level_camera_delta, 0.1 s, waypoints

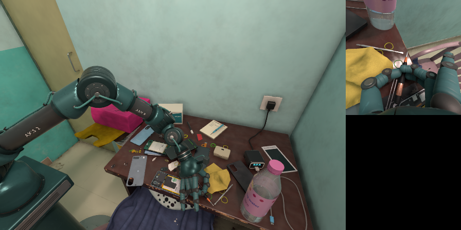R 90 606 313, 43 64 -63, -67 -24 -70, 1, tips 0 -14 129, 35 91 139, 12 0 129, -12 11 132, -35 93 137. Camera 621, -3 58 81, 100 5 0

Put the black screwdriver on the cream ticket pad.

R500485500500500500499t500504498i500499501m500501501r500495498l500493504
